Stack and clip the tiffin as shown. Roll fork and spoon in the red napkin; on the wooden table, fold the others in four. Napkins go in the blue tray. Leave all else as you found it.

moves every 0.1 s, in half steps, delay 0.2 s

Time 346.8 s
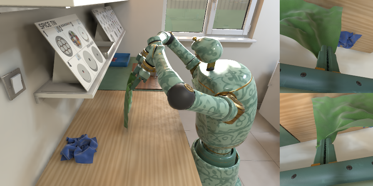C528 R491607502447585501498500400002e548564569 L491606454447585502498501400002e536577385

hold
hold
hold
hold
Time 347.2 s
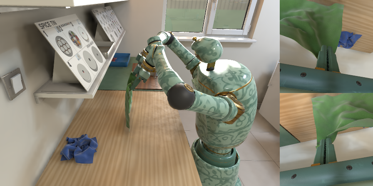C528 R491607502447585501498500400002e548564569 L490606454447585502498501400002e536577385

hold
hold
hold
hold
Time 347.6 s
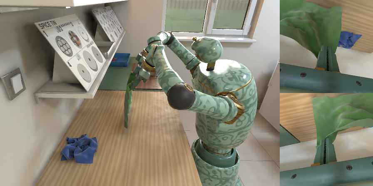C528 R491607502447585501498500400002e548564569 L490606454447585502498501400002e536577385

hold
hold
hold
hold
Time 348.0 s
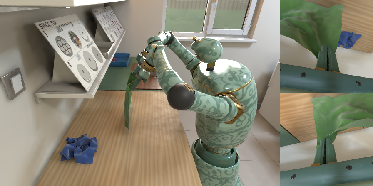C528 R491607502447585501498500400002e548564569 L490606454447585502498501400002e536577385

hold
hold
hold
hold
hold
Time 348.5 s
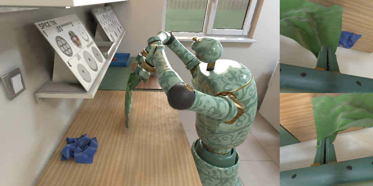C528 R491607502447585501498500400002e548564569 L490606454447585502498501400002e536577385

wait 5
R504498500498504500500 L502500500498504500500
R506498500496508500500 L504498500494508500500
R508498500492514498500 L508498500492514498500
R510498502488520498500 L512498500488520498500e496506502
R512498502484526499500 L512500498484524499500e494510502
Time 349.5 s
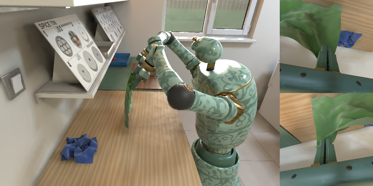C528 R492607503448585501491496401002e548564569 L491606454448585502490496401002e536578385

R514498501482528499500 L514498499482528499500
R514498501482530499500 L514498499482530499500
R516498501482530499500 L514496499482530499500
R516500499482530499500 L516498497482530499500
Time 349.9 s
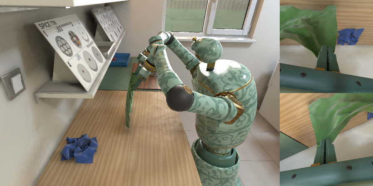C528 R495607503449586501470484406002e548564570 L494606453449586501470484406002e535579385

R516500499482530499500 L516498497482532499500
R514498501482532499500 L516500497482532499500
R514498501482532499500 L516498499482530499500
R516498499482530497500 L514498499482528499500
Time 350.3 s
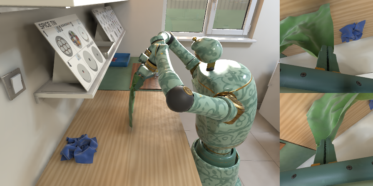C528 R498607503450587501449472418002e548565571 L497606453450587502449473418002e535580384

R516498499482530497500 L516498499482530499500
R516498501484530499500 L516498497482532499500
R516498501484532499500 L516498497482532497500
R518498501484532499500 L516498497484530497500
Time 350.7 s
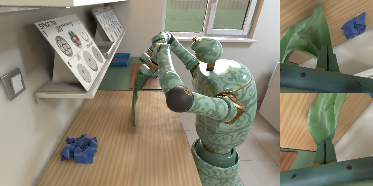C528 R500607503452588501434465433002e548565571 L500606453452588501434465433002e535580385

R516500501484530497500 L518500499484530497500e494512498
R518500501484530497500 L518500499484532499500
R518500499484532497500 L516500499484532499500
R518500499484532499500 L516498497484532499500
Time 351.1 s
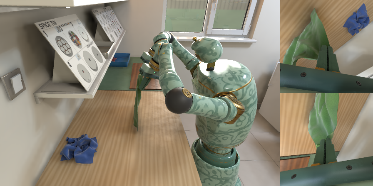C528 R504606503454589502421460455002e548566572 L503606453454589501420460455002e534582385

R516498499484532499500 L518498497484532497500
R516498501484532497500 L518498499484530497500
R518498501484530497500 L516498499484530499500
R516500501486528499500 L516500499486528499500e506490498
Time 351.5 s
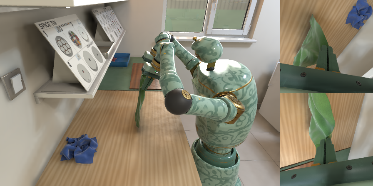C528 R507606503456590502412457480002e548566572 L506605452456590501412457479002e534582385

R512500500488524498500 L514500498488524498500
R510498500492516498500 L510498498490518498500
R508498500494510498500 L506498498494512498500
R504500500498506500500 L504500500
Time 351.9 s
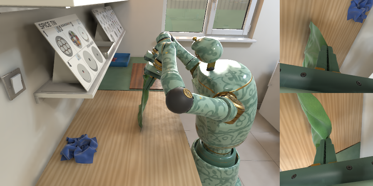C528 R510606504458591501409458500002e548567573 L509605452458591500409458500002e535581384

hold
hold
hold
hold
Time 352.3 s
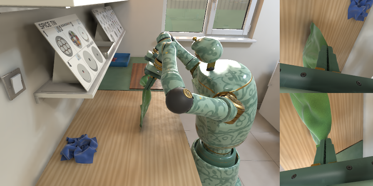C528 R510607504458591501409458502002e548567573 L509606452458591501409458502002e535581384

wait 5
R496494500 L496494500
R492488502 L492488500500500502500
R484482503498500502500 L484482501500500504500
R476476503500500504500 L476476499e506484504
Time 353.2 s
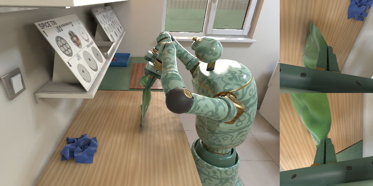C528 R509606504458591501409458502002e548567573 L508605452458591501409458502002e535580385

R468468503500500506500 L468470499500502504500e506484504
R464464503500500506500 L462466497500502506500
R460470505500500506500 L458468500500500506500
R456474506 L456472500500500506500
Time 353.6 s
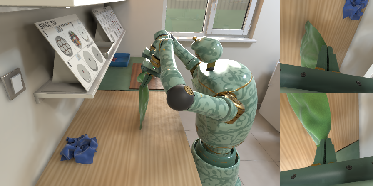C528 R504600504455589501411455502002e548565571 L503600452456590501410456502002e536578386

R454480506 L454480500500500504500
R454484504 L452488498
R456490504 L456492500
R462492503 L462492501
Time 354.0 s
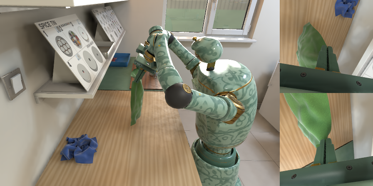C528 R494596505454589501411454501002e547564568 L493595451454589501411454502002e534579389

R474494503 L474494501
R484496503 L484496499
R492498500
R498498500500500502500 L498498500
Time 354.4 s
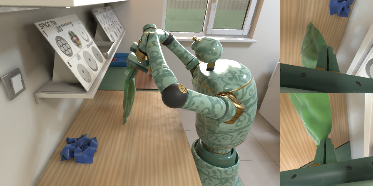C528 R487595506454589501411454501002e546564566 L486594451454589501411454502002e532580392

hold
hold
hold
hold
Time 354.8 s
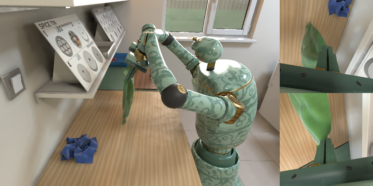C528 R486595506453588501412453501002e546564566 L485594451453588501412453502002e532580392

hold
hold
hold
hold
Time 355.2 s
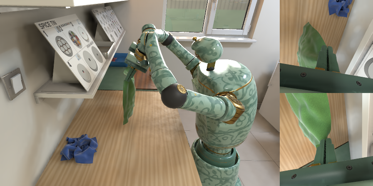C528 R486594506453588501412453501002e546564566 L485594451453588501412453502002e532580392

hold
hold
hold
hold
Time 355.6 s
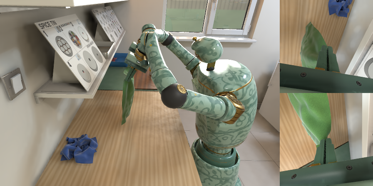C528 R486594506453588501412453501002e546564566 L485594451453588501412453502002e532580392

hold
hold
hold
hold
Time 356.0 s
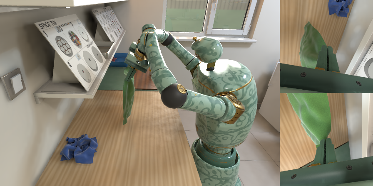C528 R486594506453588501412453501002e546564566 L485594451453588501412453502002e532580392

hold
hold
hold
hold
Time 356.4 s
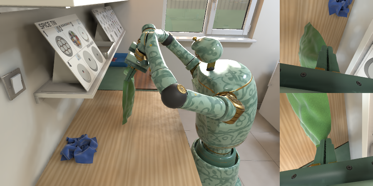C528 R486594506453588501412453501002e546564566 L485594451453588501412453502002e532580392

hold
hold
hold
R504504500 L504504500
